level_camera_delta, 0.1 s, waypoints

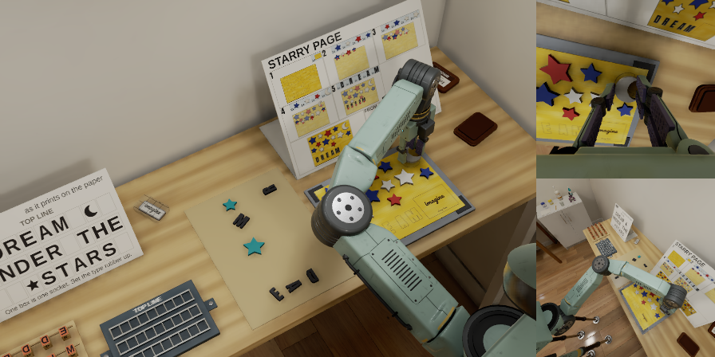R 273 1251 999, 4 100 4, 76 -6 65, 34. Base. Camera 2147, -4 80 60, 100 5 0

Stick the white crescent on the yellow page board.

R498511499500500500495 B500500500
